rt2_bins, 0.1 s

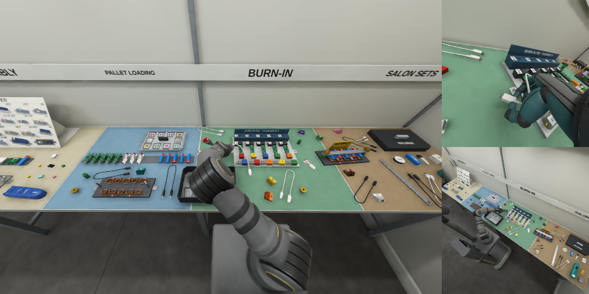R 574 131 31, 28 20 -94, 61 -79 1, 3, tips 15 27 90, 16 48 92, 5 37 56. Base. Head 0 48. Camera 18 160 699, 67 0 -74, 0 -100 0

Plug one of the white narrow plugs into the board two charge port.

0 128 128 132 124 138 138 255 128 129 128 128 128 128 128 128 127 128 128 128 128 128
